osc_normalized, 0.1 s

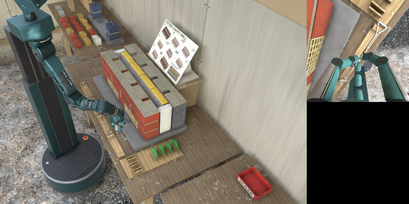R 529 139 903, 0 1 -100, -30 -95 -1, 10, tips 0 -6 152, 15 9 153, -15 8 153. Base. Camera 1514 -551 2245, -51 52 -68, 71 70 0

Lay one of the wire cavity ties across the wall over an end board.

[-0.006, 0.075, 0.129, 0.015, -0.005, 0.000, 1.00, 0.000, 0.000, 0.000, 0.000, 0.000, 0.000, 0.000, 0.000, 0.000, 0.000, 0.000, 0.000]
